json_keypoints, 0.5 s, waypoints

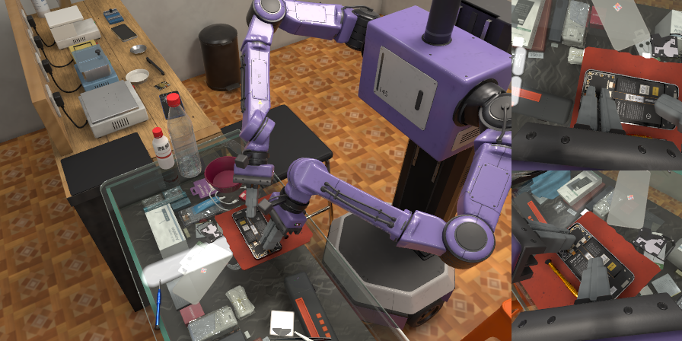R 588 17 846, 41 53 -74, 79 -62 0, 0. L 589 105 825, 50 -2 -86, -5 -100 0, 8. Camera 849 644 1693, -29 -63 -72, -88 47 -6
{"right": {"points": [538.5, -46.0, 935.6, 580.3, 23.3, 846.4, 596.0, 11.0, 846.5]}, "left": {"points": [528.5, 107.5, 928.9, 588.1, 90.7, 825.1, 589.6, 118.6, 825.2]}}

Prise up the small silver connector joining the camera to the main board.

{"right": {"points": [538.7, -45.9, 935.5, 580.4, 23.4, 846.3, 596.3, 11.0, 846.4]}, "left": {"points": [487.6, 111.2, 902.6, 581.1, 93.6, 828.3, 582.4, 119.2, 828.3]}}
